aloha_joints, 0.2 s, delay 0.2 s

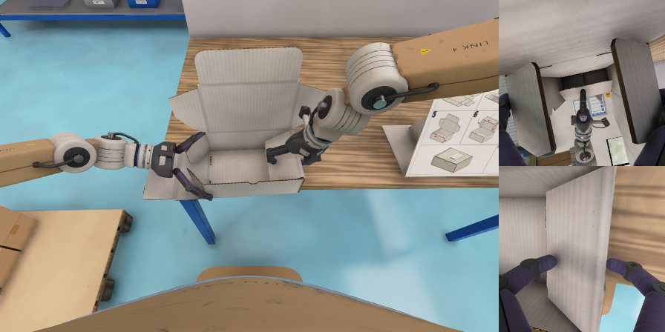R joints 101 18 -118 104 -47 -7 -100, 414 -98 47, 19 25 -95, 8 -97 -24, 57, tips 0 -38 137, 0 36 136. L joints 62 45 -97 86 -12 32 -52, 409 99 44, 9 -93 -37, 98 3 17, 126, tips 0 91 133, 0 -88 137. Torso joints 482. Base. Head 0 57. Camera 93 1 537, 54 0 -84, 0 -100 0
[1.076, 0.792, -1.693, 1.508, -0.203, 0.555, -0.901, 1.00, 0.000, 0.091, 0.133, 0.000, -0.088, 0.137, 1.759, 0.319, -2.068, 1.808, -0.828, -0.120, -1.742, 0.45, 0.000, -0.038, 0.137, 0.000, 0.036, 0.136, 0.482, 0.000, 0.000, 0.000, 0.001, 1.002]

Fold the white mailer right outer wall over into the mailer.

[1.076, 0.793, -1.693, 1.510, -0.202, 0.553, -0.902, 1.00, 0.000, 0.079, 0.140, 0.000, -0.064, 0.147, 1.732, 0.283, -2.090, 1.771, -0.838, -0.142, -1.748, 0.36, 0.000, -0.032, 0.136, 0.000, 0.031, 0.135, 0.482, 0.000, 0.000, 0.000, 0.002, 1.001]
